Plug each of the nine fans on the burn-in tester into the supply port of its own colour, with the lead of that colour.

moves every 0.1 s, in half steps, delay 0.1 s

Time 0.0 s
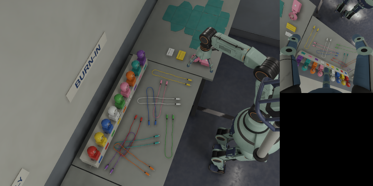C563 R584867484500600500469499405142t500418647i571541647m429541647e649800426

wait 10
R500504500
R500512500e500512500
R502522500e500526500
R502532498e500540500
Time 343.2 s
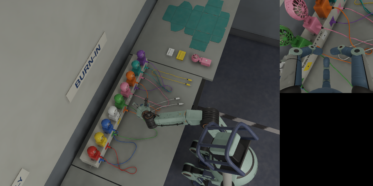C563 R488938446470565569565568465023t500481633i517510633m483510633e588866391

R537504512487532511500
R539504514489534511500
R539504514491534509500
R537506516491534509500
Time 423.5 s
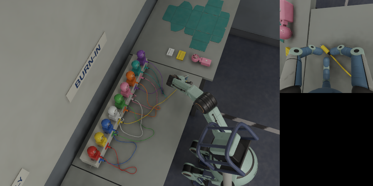C563 R570971511542580542443560443017t500484632i515509633m486508633e586877421

R500508500t500504500i496497500m505497500
Rt500504500i496497500m505498500
Rt500504500i496498500m505498500
Rt500504500i495498500m505498500
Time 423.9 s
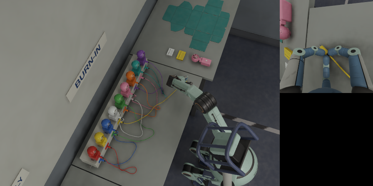C563 R570972511542580542443560443007t500488632i511505633m490505633e586877422

R500500500t500499500i499500499m501499499
Rt500502498i495498496m505497495
hold
R500498500t500504498i493497495m507497495
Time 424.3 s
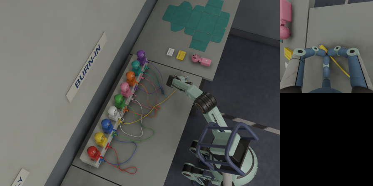C563 R570972511542580543443560443005t500490631i510505633m491504633e586877422

R500492500i493496495
R500488500i492496495m509496495
R500484500t500503499i492496495m508496494
R500478500t500503499i491497494m509496494
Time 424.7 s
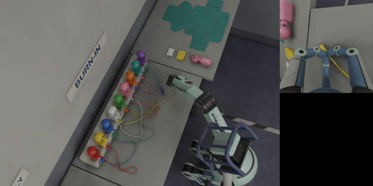C563 R570969511542580543443560443002t500492630i510504632m492503633e587877421

R502474500i490496494m510496493
R502472500t500504498i489496493m511495492
R500478500i490496494m510496493
R498484500i490496493
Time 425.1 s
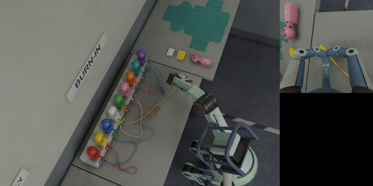C563 R570964511542580543443560443001t500493630i509503633m492503633e588875419

R500492500
hold
R500500500
hold
R498496498
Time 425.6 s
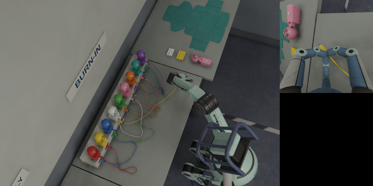C563 R570963511542580543443560443001t500493630i509503633m492503633e588875419

R495470487502496500500
R489440475506490501500
R482420460508484501500
R477414449508480499500
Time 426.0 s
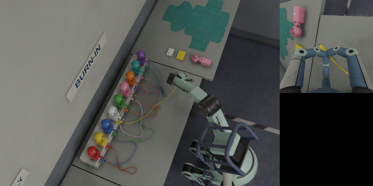C563 R568952506538579548447562442001t500493630i509503633m492503633e592869411

R472416443506476497500
R466422436504472496500
R461430430504468496500
R457440425505466494500t500504498i489496492m511495492
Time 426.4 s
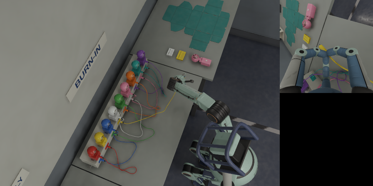C563 R560934492529575559462566435001t500493630i509503633m492503633e601861396

R456450423503466494500
R453458425503466494500
R453464427503464492500t500505497i488495491m513494490
R455470427501464492500t500506497i487494490m514494489
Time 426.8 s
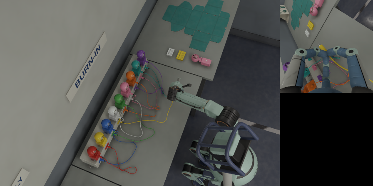C563 R549924474514572568487569429001t500493630i509504633m492503633e611858387

R453476427501464492500m514493489
R453480429501466492500i486494489
R453484431501466492500t500506496
R451486431501464492500
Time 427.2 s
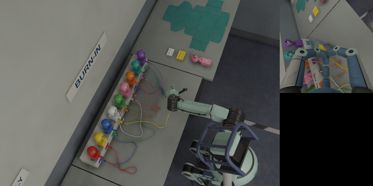C563 R539920460502571571507571429001t500493630i509504633m492503633e618856385

R451490431503464490500
R451492431503464490500
R449494430503464490500
R449498430503464490500
